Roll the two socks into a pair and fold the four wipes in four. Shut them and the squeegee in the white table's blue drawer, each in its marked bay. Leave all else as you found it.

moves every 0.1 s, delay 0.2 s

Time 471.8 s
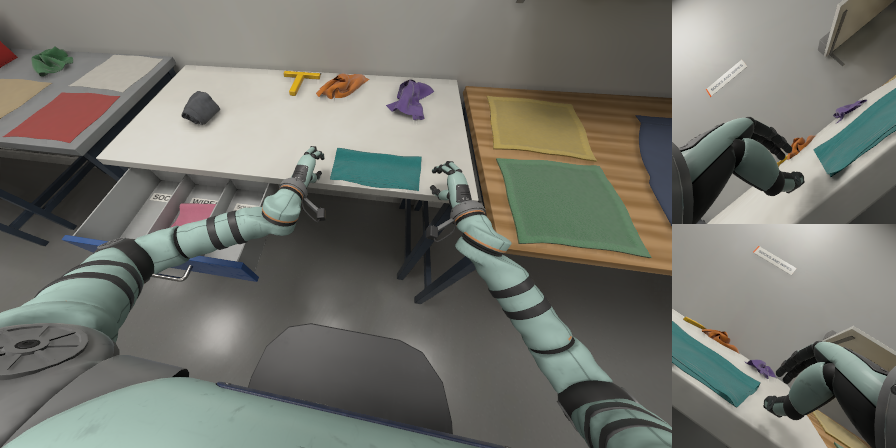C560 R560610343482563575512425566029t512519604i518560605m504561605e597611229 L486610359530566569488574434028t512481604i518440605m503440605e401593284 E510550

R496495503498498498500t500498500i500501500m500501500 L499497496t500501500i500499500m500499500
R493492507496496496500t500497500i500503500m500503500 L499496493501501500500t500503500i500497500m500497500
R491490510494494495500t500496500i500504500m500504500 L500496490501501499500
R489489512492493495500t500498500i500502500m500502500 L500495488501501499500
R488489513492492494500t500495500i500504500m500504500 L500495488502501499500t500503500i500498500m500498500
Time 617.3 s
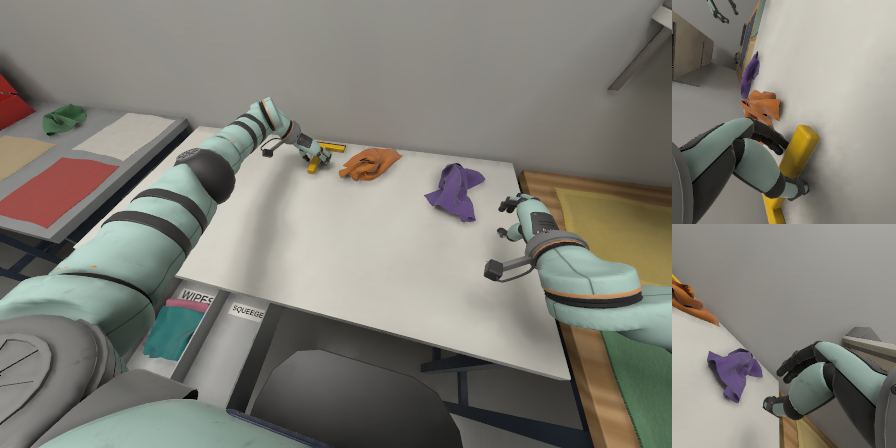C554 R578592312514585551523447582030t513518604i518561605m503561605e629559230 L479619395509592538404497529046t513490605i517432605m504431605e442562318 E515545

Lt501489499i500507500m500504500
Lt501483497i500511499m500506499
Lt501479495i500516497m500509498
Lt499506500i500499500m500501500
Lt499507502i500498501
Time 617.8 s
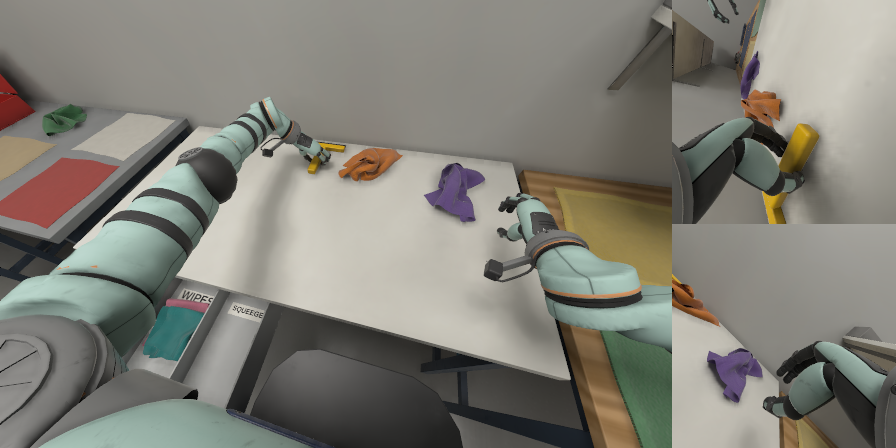C555 R577592312514585551523447582030t513518604i518561605m503561605e629559230 L479619396509592538404497529027t513477603i517439605m504436605e443562318 E515545

Lt499509502i500497501m500499501
Lt500501501i500498501m500500501
Lt501489498i500505499m500504499
Lt502478494i500512497m500507498
Lt502477492i500515496m500508497
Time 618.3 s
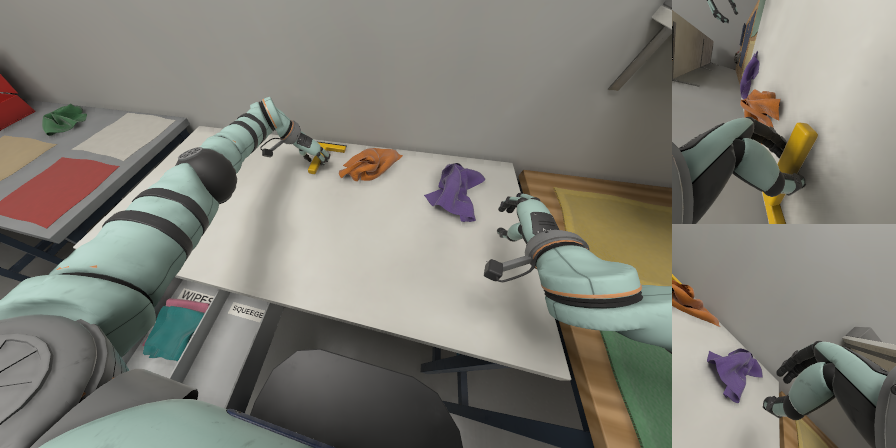C555 R578592312514585551523447582030t513518604i518561605m503561605e629559230 L479619396509592538404497529032t512483605i517439605m504437605e443562318 E515545

Li500514496m500506498
Lt503475490i500519494m500509498
Lt503474489i500520493
Lt503473488i499521493m500510497
Lt503472488i499521493
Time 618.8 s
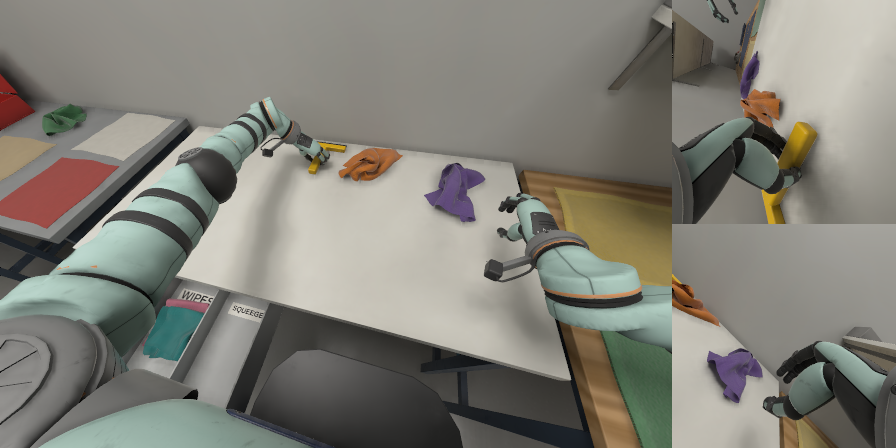C555 R577592312514585551523447582030t513518604i518561605m503561605e629559230 L479619396509592538404497529020t513475603i518442604m503442604e443562318 E515545

Lt502474489i499519494
Lt502480493i500515496m501506498
Lt502477491i500517495m501507498
Lt502478492i500516495
Lt502475490i500518494m500508497
Lt503472488i499520493m500509497
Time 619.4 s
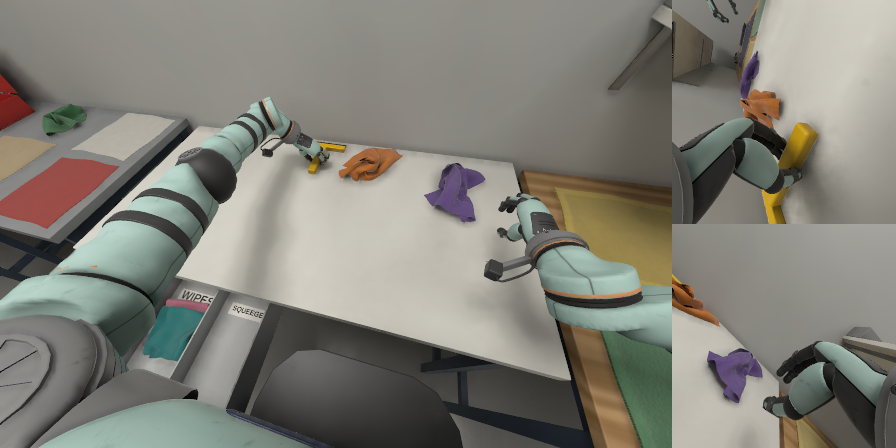C555 R578592312514585551523447582030t513518604i518561605m503561605e629559230 L479619396508592538404497529020t513476604i517443605m504442604e443562318 E515545

Lt503471487m500510497
Li500521492
Lt502477492i501516495m500507498
Lt502478492
Lt502475490i499517494m500508497
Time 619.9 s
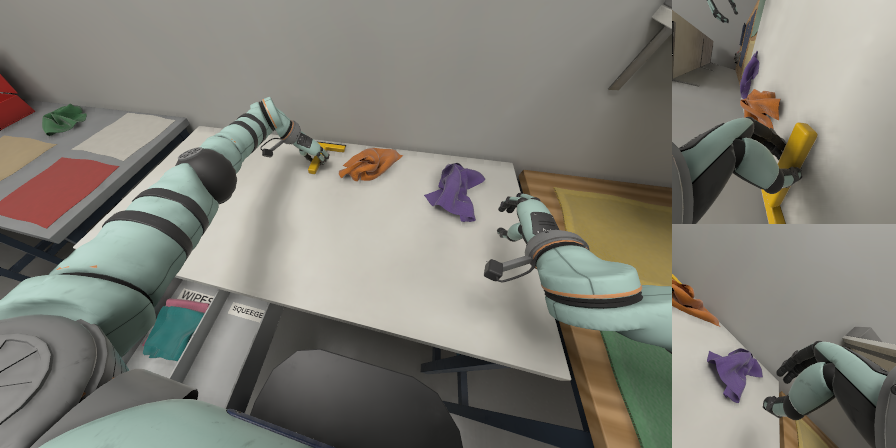C555 R578592312514585551523447582030t513518604i518561605m503561605e629559230 L479619396508592538404497529020t513475604i517443605m503443605e443562318 E515545

Lt503471488i499519493m501509497
Lt503470486i499520492m501509496
hold
L499497497
L499492496
L498486495t503473489i498518494m500508497
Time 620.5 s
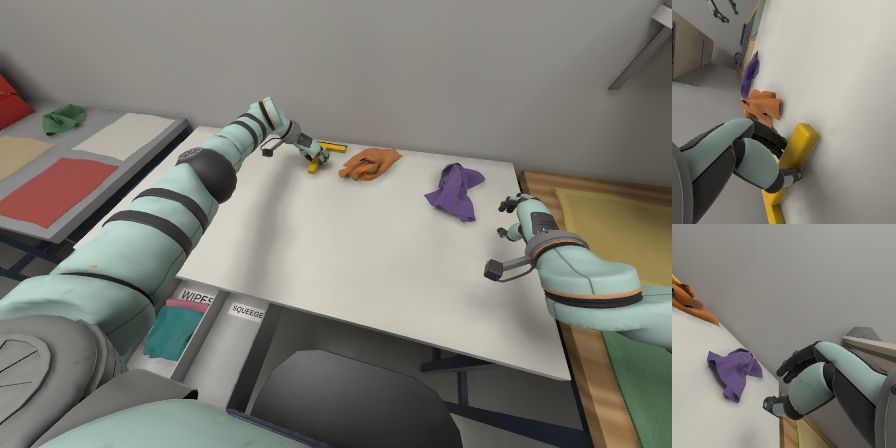C555 R578592312514585551523447582030t513518604i518561605m503561605e629559230 L479619396509592538404497529020t513476604i518443605m504443605e442562318 E515545

L497482493t503480493i498514496m499507498
L496481492
L496483491t503476491i500517495
L496485489t503473489i500519493m500509497
L495486487t504470487i499521492m501510496
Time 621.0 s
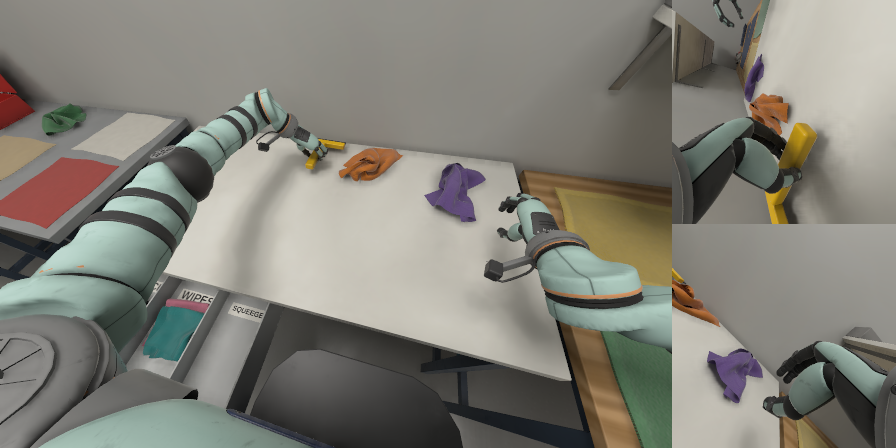C555 R578592312514585551523447582030t513518604i518561605m503561605e629558230 L478612394508592538404496529021t513476604i517443605m503442605e432560317 E515545

L493487485
L492488482
L492491482
L494494486
L497496491
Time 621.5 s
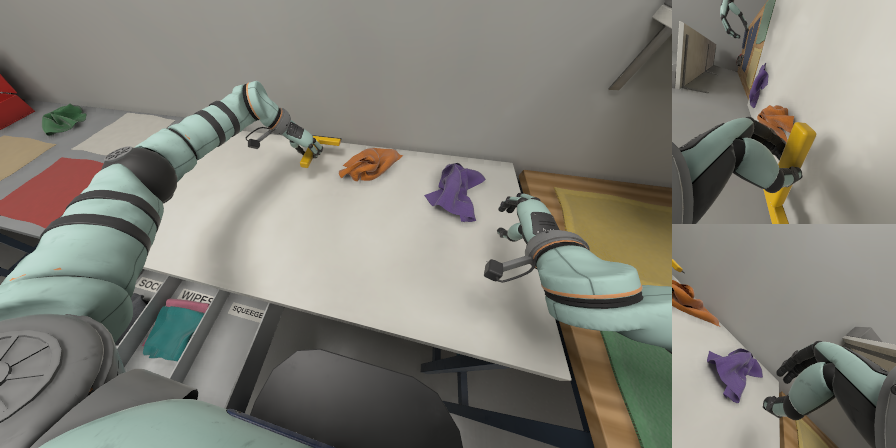C555 R578592312514585551523447582030t513518604i518561605m503561605e629559230 L475606387508592539404496529020t514475604i516443605m504443605e417558314 E515545

L499497496
hold
Lt502471486
hold
L495498495
